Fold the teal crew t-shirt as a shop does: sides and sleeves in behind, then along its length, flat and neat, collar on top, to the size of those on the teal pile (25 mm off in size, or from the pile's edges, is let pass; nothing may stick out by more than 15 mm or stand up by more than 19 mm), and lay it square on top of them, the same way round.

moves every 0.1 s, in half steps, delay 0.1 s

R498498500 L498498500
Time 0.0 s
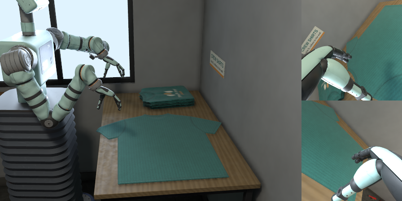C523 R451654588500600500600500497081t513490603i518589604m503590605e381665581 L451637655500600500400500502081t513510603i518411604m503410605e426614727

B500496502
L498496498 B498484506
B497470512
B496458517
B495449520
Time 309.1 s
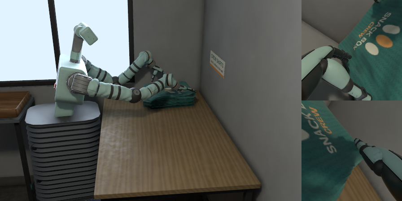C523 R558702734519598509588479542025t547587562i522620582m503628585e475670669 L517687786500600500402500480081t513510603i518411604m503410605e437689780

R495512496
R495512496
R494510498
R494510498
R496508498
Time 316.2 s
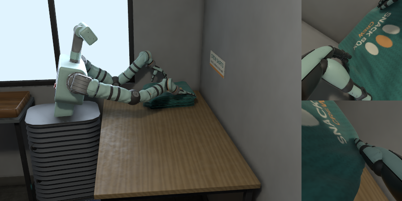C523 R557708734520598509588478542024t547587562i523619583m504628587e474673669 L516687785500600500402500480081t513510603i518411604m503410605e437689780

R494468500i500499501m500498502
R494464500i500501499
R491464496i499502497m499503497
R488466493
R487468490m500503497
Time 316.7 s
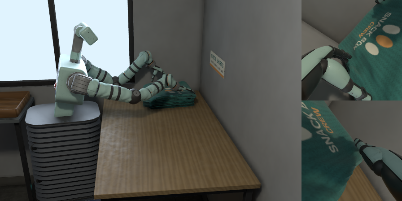C523 R556700734519598509588479542023t547587562i523619583m504626588e475672667 L516687786500600500402500480081t513510603i518411604m503410605e437689780

R488474488i500501499
R488480488m500501499
hold
R494494498
hold
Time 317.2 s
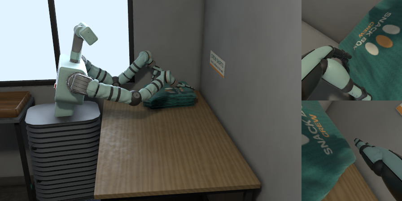C523 R554696732519598509588479542025t547587562i522620581m504629586e476673664 L517687785500600500402500480081t513510603i518411604m503410605e437689780

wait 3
R498496499
hold
R497496501
hold
hold
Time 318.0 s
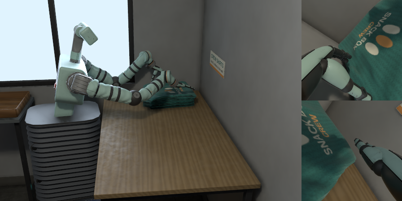C523 R554696732518598509588479542025t547587562i522620581m504629586e476672665 L517687786500600500402500480081t513510603i518411604m503410605e437689780

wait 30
Lt508496502i500498499m500499500
Lt533475500i501491496m500491499
Lt549449488i503479488m500482496
Lt542428471i504474481m500467485
Lt508424460i503481485
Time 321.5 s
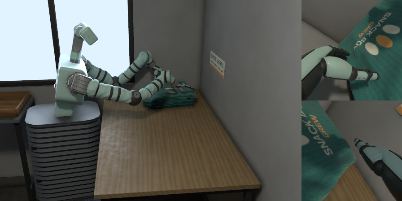C523 R554696732519598509588479542025t547587562i522620581m504629586e476672665 L517687786500600500402500480064t562468595i520392594m503391601e437689780

Lt486445468i502490491m500481486
Li501495495m500492492
Li501496496m500495495
Lt494496499
R498498499 L500496500501498498500i501497497
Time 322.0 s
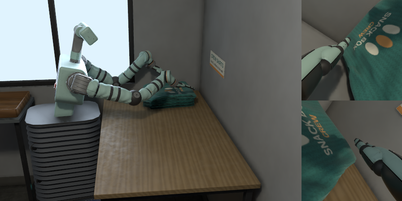C523 R554696732519598509588479542025t547587562i522620581m504629586e476672665 L517687786500600500402500480026t549414563i522380583m503371586e437689780

R497498501 L504496502m500500499
R496498505 L508498501502498496500t498499500i500498498m500501500
R498498506 L512498503500496494500t499500500
R498498506501498498500 L513500505500494494500
R497498507 L513500505502494494500
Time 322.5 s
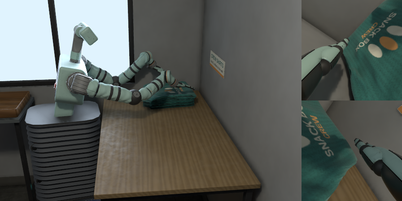C523 R554696734519598509588479543025t547587562i522620581m504629586e476672666 L520687787503600501403504477025t546413563i523378580m503372586e437688781

R497500507 L516500504503494493500t501500500i500501500
R499500508 L517500505502494490500i500501501
R498500510501500498500 L519502506502494490500i500501501
R496500509 L519504506501494492500
R496498509501498498500 L522504505501494492500
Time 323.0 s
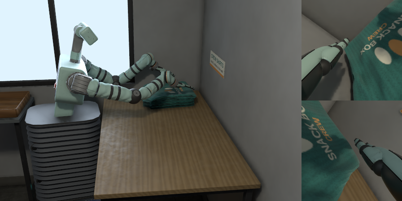C523 R555697736520598510588478543025t547587562i522620581m504629586e475671668 L525688788510599503405510472025t547413563i522379581m503372585e437688782

R498498510 L522504505503494493500
R498500510501500498500 L522506505502496494500
R497500512 L524506506502496494500
R497500512501498498500 L524508506502498494500
R498500510 L522508505500498494500
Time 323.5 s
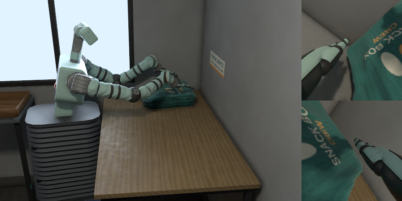C523 R555698740521597510587477543025t547587562i522620581m504629586e475670671 L532691790515599506407516468025t547413563i522379581m503372585e438685783

R498498510 L522510505500498494500
R496498509501500498500 L523510503502498494500
R496500509 L523510503
R497500507 L520510504502498496500
R497498507501498498500 L518510503502498494500
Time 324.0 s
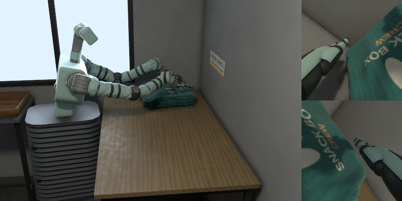C523 R555699743522597511587476544025t547587562i522620581m504629586e474668675 L540695792518598508408520466025t547413563i522379581m503372585e440682783

R497498507 L516508503
R498498506 L514508502500498496500
R496498505 L512508503
R496498505 L510506502502500496500
R497498503501500498500 L511504500
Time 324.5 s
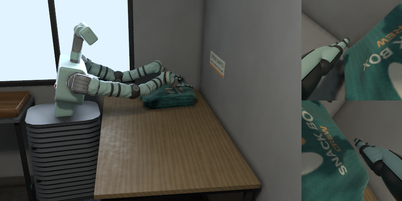C523 R556700746522597511586475545025t547587562i522620581m504629586e473666677 L545699793522597509409523465025t547413563i522379581m503372585e442679783

R496496500 L506502500
R494496498
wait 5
R495496496
hold
hold
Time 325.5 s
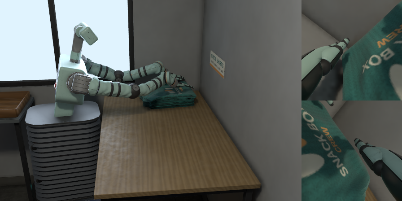C523 R556700746523597511586474545025t547587562i522620581m504629586e473667677 L546699794522597509409524465025t547413563i522379581m503372585e442678783

R494500498 L497500497
R494504498 L497504497
R495506496 L496508498
R495508496 L496510498
R495512496 L496510498
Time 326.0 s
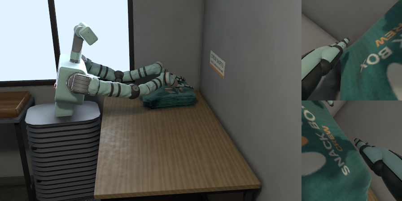C523 R555701746523597512586474545025t547587562i522620581m504629586e473668677 L546701793522597509409524465025t547413563i522379581m503372585e442679783

R494512498 L496512498
R494512498 L496512498
R495514496 L496512498
R497514497 L496512498
R496512498 L498512499
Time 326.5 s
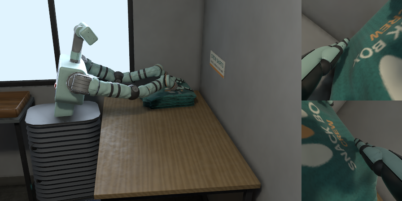C523 R555706746523597511586474545025t547587562i522620581m504629586e472669678 L546705793522597509409524465025t547413563i522379581m503372585e441680783

R494510498 L498512499
R494510498 L496510498
R494508498 L497508497
R495504496 L496506498500498500500
R495502496 L496502498
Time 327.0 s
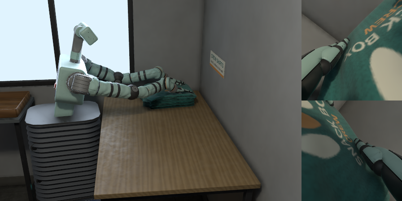C523 R556710746523597512586474545026t547587562i522621581m503629585e472669679 L546709793522597509409524465025t547413563i523379581m503371585e441681782

L496500498i500501501m501500501
Lm501501502
Ri501499502m500498502
Lm500502503
Ri501498503 Li499502502
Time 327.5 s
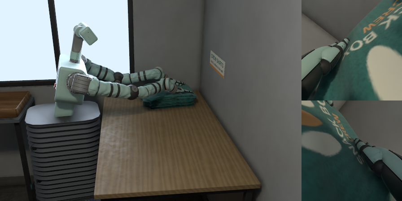C523 R556710746524596512586474544026t547587562i522622580m503630585e472669679 L546710793523597509410524464026t547413563i523379580m504370584e441681782

hold
Lm499501501
Rm501498502
Li500501502
Rm501498503
Ri500498501 Li500502502
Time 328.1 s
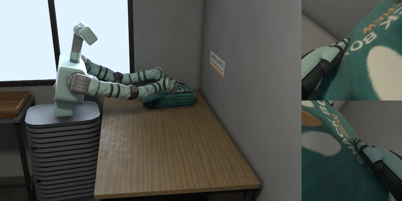C523 R556710746524596512586473544026t547587562i523621581m504629585e472669679 L546710793523597509410525464025t547413563i522379581m504371586e441681782

Ri500498501 Li500502502m500500499
R495492496i500498500m500497503 L498494499m500500499
R495486496i500498500 L498488499m500500498
R495480496i501499498 L496482498m500500498
R493474497 L494478498m500500498
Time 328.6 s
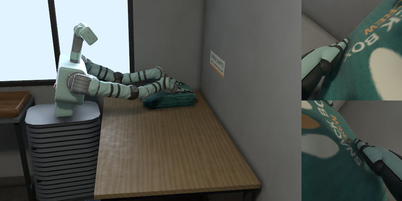C523 R556708746523597512586474544023t547587562i523619582m504627588e472669678 L546708793522597509410524464024t547413563i522380582m504372587e441681782

R492472494i500501499m500501499 L494474498i500500499m500500497
R490472493i500502500m500502498 L494472498i500499499m500498497
R491474492 L493474497m500498497
R491476492e507492490 L493476497i500499499m500499499
R489476491 L490476498
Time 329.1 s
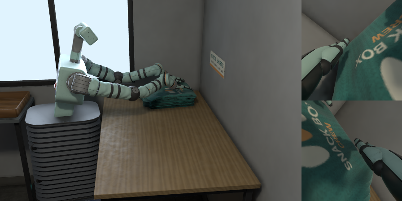C523 R554702745523597512586474545025t547587562i523621581m504629586e473669675 L545702793522597509410524464025t547413563i522380582m504370585e441680782

R488476488 L486474496
R485476485 L483476495
R482476481i499500500 L481478494
R481480479 L479478493
R478480480 L477478493
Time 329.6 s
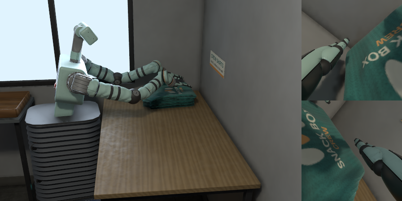C523 R551696741523597512586474545025t547587562i522621581m504629586e474673668 L541696792522597509410524464025t547413563i522380581m504371585e440683783

R477482477 L475482492
R475484476 L473482491e492510508
R477486477 L473486491e492510508
R477488477 L474486494e493512501
R479488478 L474486494e493510497
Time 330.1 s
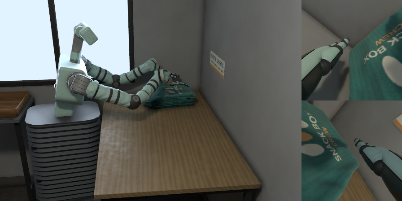C523 R545693736523597512586474545025t547587562i522621581m504629586e474677662 L535693790522597509410524464025t547413563i522380581m504371585e437687784

R479492478 L477490493
R482494481 L479492493
R485496485 L483494495
R491496492 L491494496
hold
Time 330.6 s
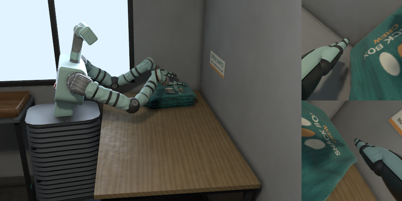C523 R541692731523597512586474544025t547587562i522621581m504629586e473681656 L530691789522597509410524464025t547413563i522380581m504371585e435690783

hold
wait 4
R499496502
hold
hold
hold
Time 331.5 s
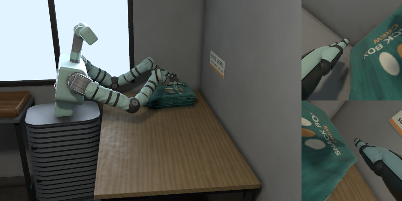C523 R541692731523597512586474545025t547587562i522621581m504629586e473681657 L530691789522597509410524464025t547413563i522380581m504371585e435690783

R499500497 L496498498
L496500498
Re494484500 L498500499e493484501
R496498498e489474500 Le488472502
Re484468502 Le487466501
R496500500e483468504 Le485464500
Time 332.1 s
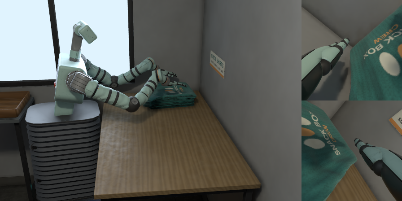C523 R541692731523597511586474545025t547587562i522621581m504629586e471677656 L530692789522597509410524464025t547413563i522380581m504371585e432686783

Re482462506 Le485458500
Re482458506 L498502499e486456498
Re482458507 Le486454496
Re481458509 Le487452495
Re482456512 Le489450495
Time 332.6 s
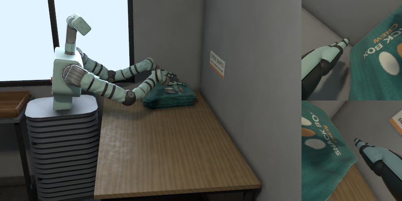C523 R541692731523597511586474545025t547587562i522621581m504629586e466666657 L530692789522597509410524464025t547413563i522380581m504371585e428674783

Re482454512 L496496498e492448494
R496498498e483454515 Le492448492
R497496497e485458515 Le495454491
Re489464515 L498496499e499460493
R498496499e492470514 Le500466494
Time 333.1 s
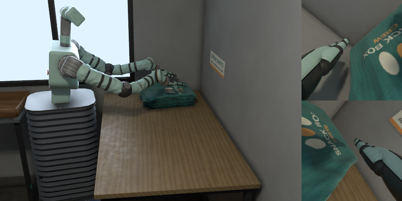C523 R541692731523597511586474545025t547587562i522621581m504629586e462655660 L530692789522597509410524464025t547413563i522380581m504371585e425662781

R498494499e493476512 L498494499e502472496
Re496482509 Le502480496
hold
hold
hold
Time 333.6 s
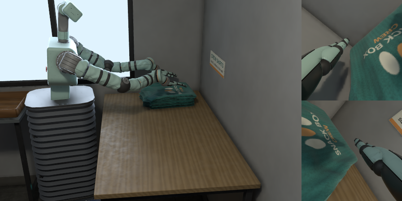C523 R541692731523597512586474545025t547587562i522621581m504629586e461651661 L530692789522597509410524464025t547413563i522380581m504371585e425659780

hold
hold
hold
Le504500486
Le505504472
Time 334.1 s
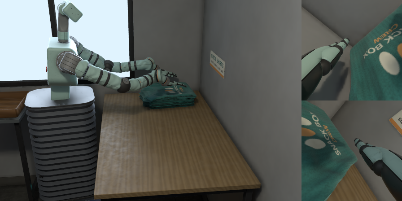C523 R541692731523597511586474545025t547587562i522621581m504629586e461651661 L530691789522597509410524464025t547413563i522380581m504371585e425659779

Le506506466
Le507504464
Le507502468
hold
hold
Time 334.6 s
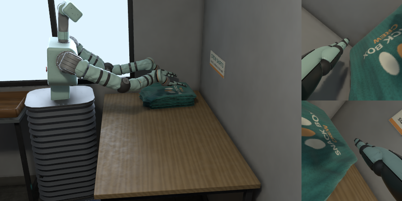C523 R541692731523597512586474545025t547587562i522621581m504629586e461651661 L530692789522597509410524464025t547413563i522380581m504371585e425661771

hold
R492498499 L492498499
R486502496500502500500 L487502499
R484504496 L484504497e489510511
R483506495502502501500 L484506497501500498500e487510516
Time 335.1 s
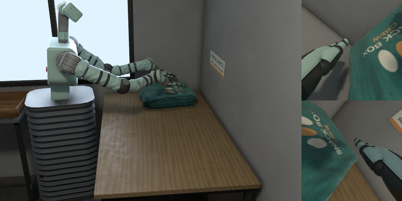C523 R539693731523597511586474544025t547587562i522621581m504629586e460653660 L528692789522597509410524464025t547413563i522380581m504371585e424663772

R480508496500502500500 L483510499e486512513
R480510496500504500500 L481510499e485512511
R480512496500504500500 L481512499e485512511
R481512494500504500500 L481514499501502498500e486510512
R483514495 L483516499e486510512
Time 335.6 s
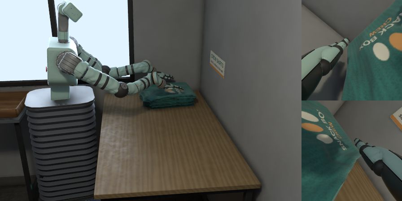C523 R535697730523597511588474541025t547587562i522621581m504629586e457658657 L524697789523597510410525465025t547413563i522380581m504371585e418668775

R486516496500504500500 L486516498e491506511
R488518497 L487518499e493504512
R492518499500504500500 L492516499e495500511
R494518500 L494518498e498498510
R494518498 L496518500e501498509
